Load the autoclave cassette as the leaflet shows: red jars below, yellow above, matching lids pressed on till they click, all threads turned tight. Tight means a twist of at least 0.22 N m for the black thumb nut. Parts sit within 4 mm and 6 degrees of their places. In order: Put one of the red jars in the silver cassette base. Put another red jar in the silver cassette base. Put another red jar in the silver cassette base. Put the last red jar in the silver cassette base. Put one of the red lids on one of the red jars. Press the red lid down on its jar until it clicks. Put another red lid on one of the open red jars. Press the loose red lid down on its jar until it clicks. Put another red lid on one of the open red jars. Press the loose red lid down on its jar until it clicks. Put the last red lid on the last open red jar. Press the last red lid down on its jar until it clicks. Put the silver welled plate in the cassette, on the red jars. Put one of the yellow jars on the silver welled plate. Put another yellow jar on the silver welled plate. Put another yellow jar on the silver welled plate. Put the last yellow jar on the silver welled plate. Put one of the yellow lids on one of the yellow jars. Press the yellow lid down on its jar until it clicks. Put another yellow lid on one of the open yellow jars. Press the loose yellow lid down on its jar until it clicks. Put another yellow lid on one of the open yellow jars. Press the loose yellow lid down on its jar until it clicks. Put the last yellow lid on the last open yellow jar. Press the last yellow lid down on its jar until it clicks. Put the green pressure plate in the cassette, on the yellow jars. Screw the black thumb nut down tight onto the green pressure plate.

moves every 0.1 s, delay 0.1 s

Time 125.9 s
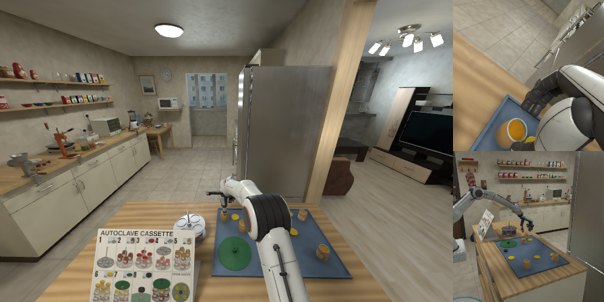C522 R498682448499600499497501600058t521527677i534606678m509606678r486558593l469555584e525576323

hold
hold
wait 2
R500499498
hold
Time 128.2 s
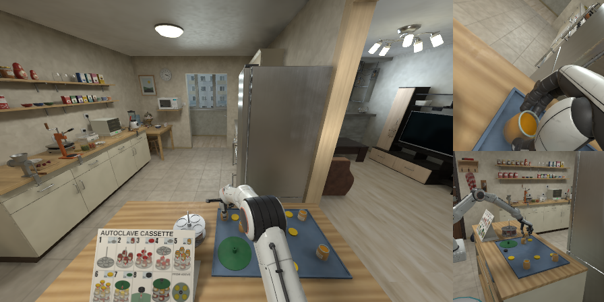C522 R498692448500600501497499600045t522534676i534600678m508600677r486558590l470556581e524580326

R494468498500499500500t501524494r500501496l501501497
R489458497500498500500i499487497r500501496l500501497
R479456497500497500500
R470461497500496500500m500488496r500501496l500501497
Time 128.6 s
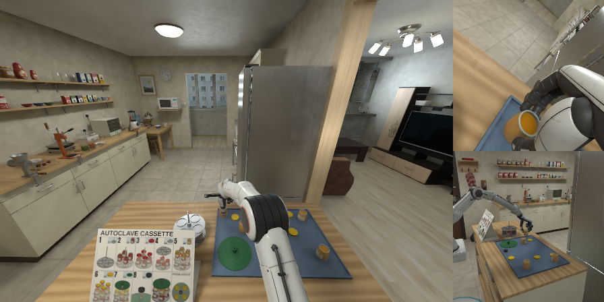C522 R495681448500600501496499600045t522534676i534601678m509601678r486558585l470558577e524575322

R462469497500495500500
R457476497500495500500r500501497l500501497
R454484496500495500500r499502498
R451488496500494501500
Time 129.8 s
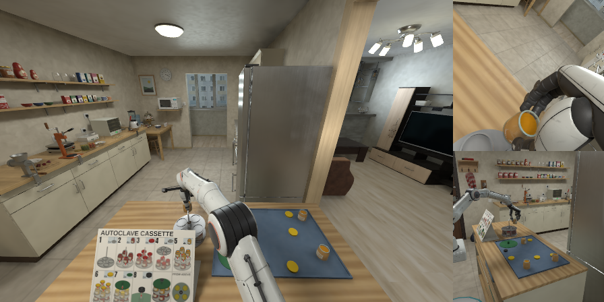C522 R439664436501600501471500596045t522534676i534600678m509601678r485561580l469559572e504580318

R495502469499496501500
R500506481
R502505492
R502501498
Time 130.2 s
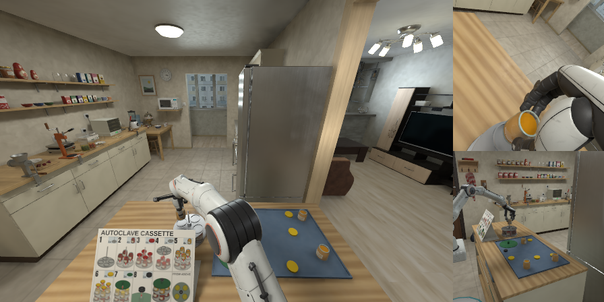C522 R434666424500600501466499594045t522534676i534600678m509601678r485561580l469559572e505572311

R502498499500499500500
R502498499
hold
hold
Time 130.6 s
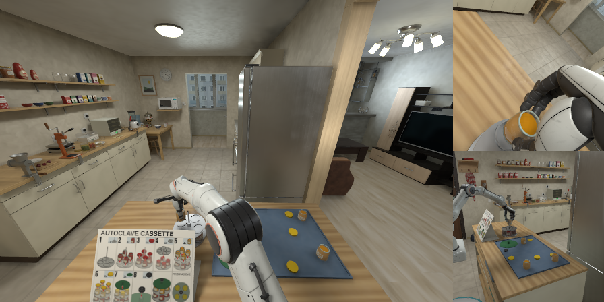C522 R434667423500600501465499594045t522534676i534600678m509601678r485561580l469559572e505572311

hold
R501501498
R501505497
R501510497
R501512498
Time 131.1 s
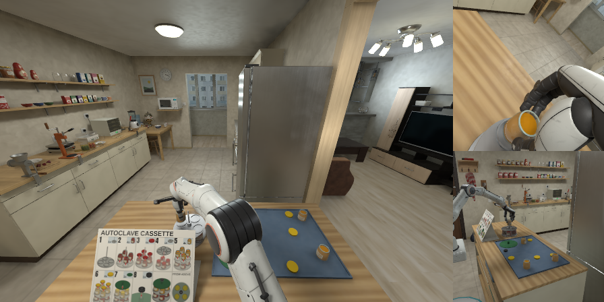C522 R434669423500600501465499594045t522534676i534600678m509601678r485561580l469559572e505572311

R502510498
R502508499t501518496i498491498m500491497
R501504499t500506499i499497499m500497499
Rt500499500i500501500m500501500
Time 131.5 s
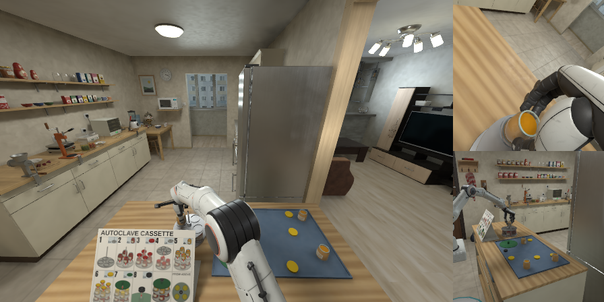C522 R434674423500600501465499594045t522534676i534600678m509601678r485561580l469559572e504573312

Rt500499500
Rt500499500i500502500m500502500
Rt500499500i500502500m500502500
Rt500495500i500505500m500505500r500499502l500499502
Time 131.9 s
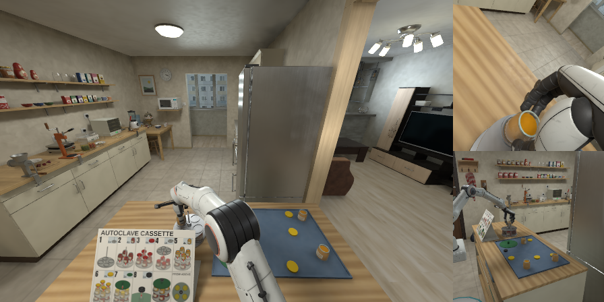C522 R434674423500600501465499594050t521531676i534603678m509603678r485561580l469559572e504574312

Ri500503500m500504500r500498506
Ri500502500m500502500r500499504l501497507
R501494499r500498509l501499504
R501486499l502497505
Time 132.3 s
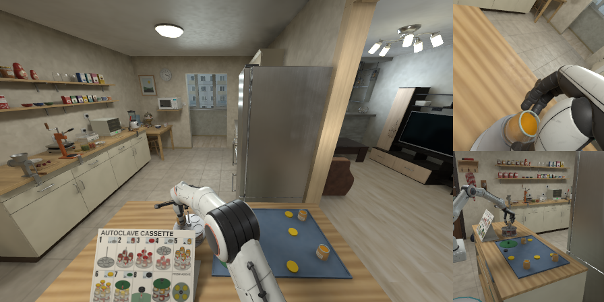C522 R434674423500600501465499594058t521527676i534606678m509607678r486559585l469556578e504574312

R502472499r500499506l501498504
R505459499r500500503l501499504
R513452500r500500502
R523453500l500501502
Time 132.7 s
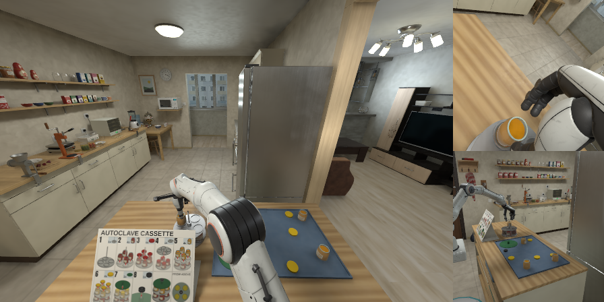C522 R435660423500600501465499594059t521526676i534606678m509607678r486557593l470555583e506570310

R534464501
R544477501
R551492501499499500500
R553502501
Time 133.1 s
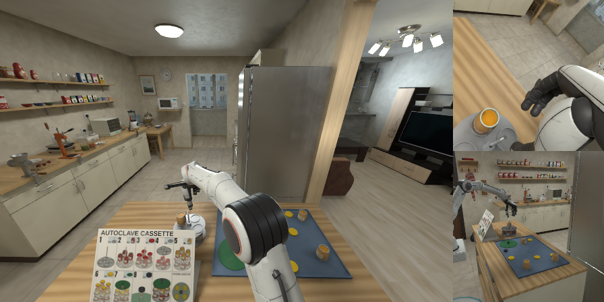C522 R451647423499600501465499594059t521526676i534606678m509607678r486557594l469555584e514563305

R552510501500499500500
R550515501500499500500
R550518501
R550520501499499500500
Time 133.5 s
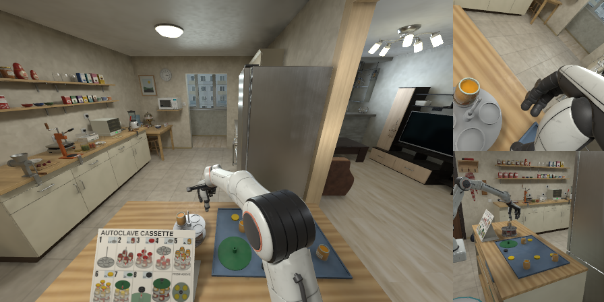C522 R473653424499600501463498593059t521526676i534606678m509607678r486557594l469555584e523558302

R549521501
R549521501500499499500
R548521501
R548521501
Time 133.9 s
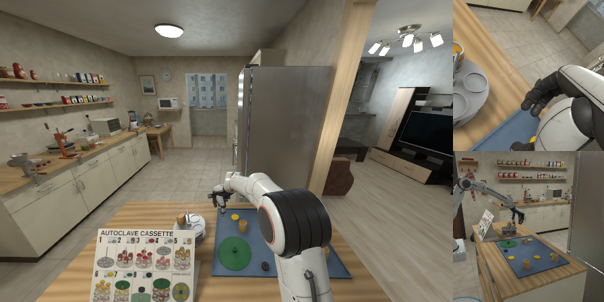C522 R494662425499600501461499592059t521526676i534606678m509607678r486557594l469555584e530558303

R548522501500499500500
R549522501
R547522501
R546522501
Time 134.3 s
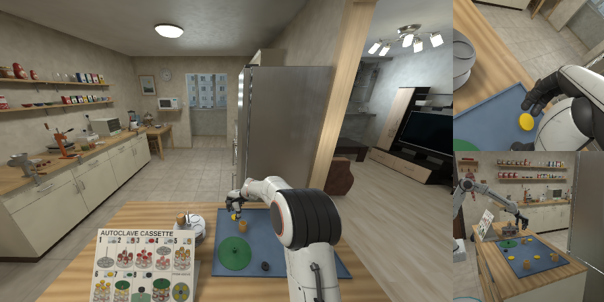C522 R515672426499600501460499592059t521526676i534606678m509607678r486557594l469555584e537559306

R534521500500499499500
R518519499
R505512499
R501505499
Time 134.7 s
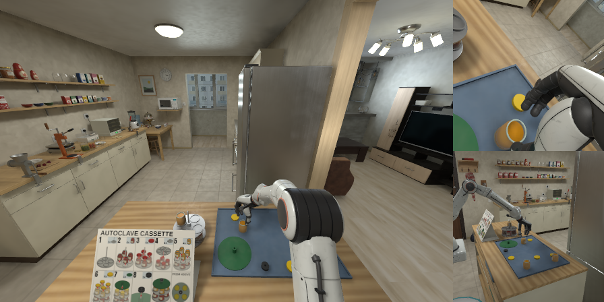C522 R527681426499600501459499591059t521526676i534606678m509607678r486557594l469555584e542562310

hold
R500499499500500500500
hold
R500502499
R500507499
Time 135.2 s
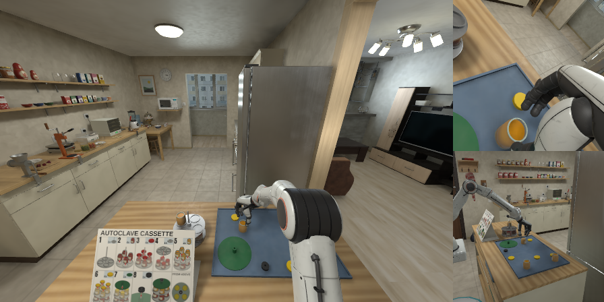C522 R527682427499600501460499591059t521526676i534606678m509607678r486557594l469555584e542563311

R499514498
R499518498
R500517499
R501514499
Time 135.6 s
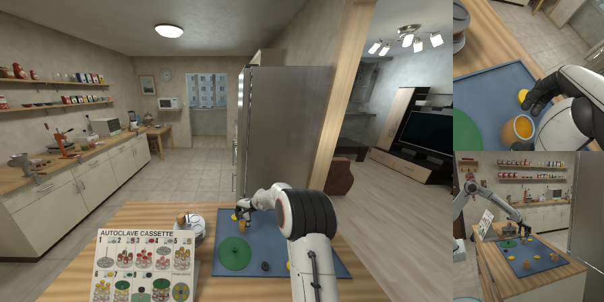C522 R526689426499600501460499591059t521526676i534606678m509607678r486557594l469555584e542565313

R501509499t500505500i500495500m500495500
R501504499
R500501499i500495500m500495500
R500500499t500504500i500495500m500495500
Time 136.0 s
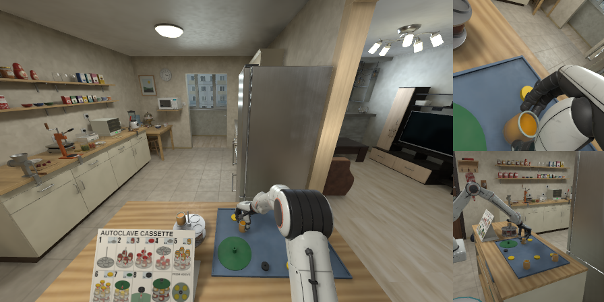C522 R527692426499600501460499591050t521530676i534602678m509602678r486557594l469555584e542567315

Rt500499500m500501500
Rt500504499i499499499m500498499
Rt501514497i499495499m500494498r500501496l501501497
R500494499t502524495i499491498m500489497r500500496l501501496
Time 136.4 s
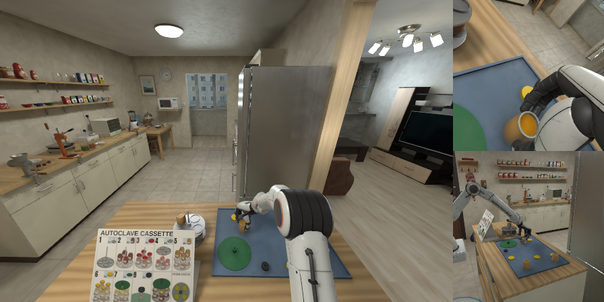C522 R526692426499600501460499591048t521531676i534600678m509601677r486557594l469556584e542567315

R500485499t502524495i499489498r500500496
R495471500t502524495i498488498m499488497r500500496l501501497
R488458500i498487497m499487496r500500496l501501497
R478453501r500501496l501501497
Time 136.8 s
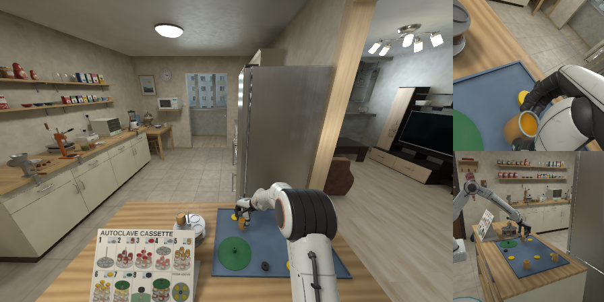C522 R525685426499600501460499591045t521533676i534600678m509600678r486557588l470557579e541564313

R468457501r500501496l500501497
R458467501
R453475502t502524494r500501496l500501497
R449484502
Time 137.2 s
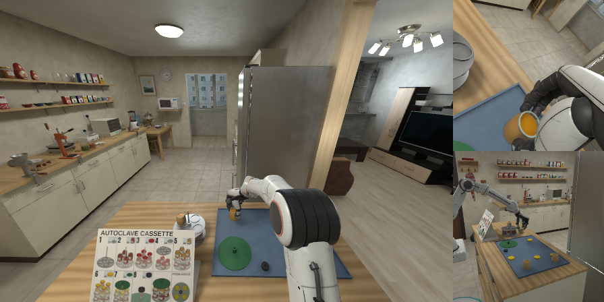C522 R510668427500600501460499591045t521533676i534599678m509600678r486558583l470558575e536560306

R447489502r499501497l500501498
R446494501500500501500
R447496501r499502498l500500499
R446497502
